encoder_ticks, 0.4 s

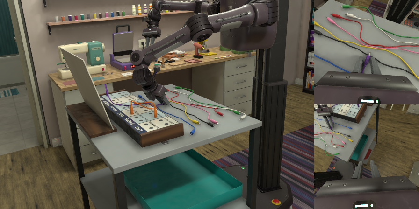R joints 73 95 -65 99 -73 28 -122, 452 -432 206, 33 45 -83, 70 -71 -11, 22. L joints 85 5 -127 41 -74 63 159, 497 68 16, -53 -37 -76, -57 82 0, 23. Torso joints 785. Base. Camera 817 1404 491, -20 -92 -33, -97 23 -6
2875,3127,1303,3172,1218,2362,658,22,3017,2099,603,2517,1206,2761,3856,23,785,0,0,2048

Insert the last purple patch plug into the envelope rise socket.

2875,3127,1303,3172,1217,2362,658,22,3017,2095,596,2512,1208,2768,3856,0,785,0,0,2048
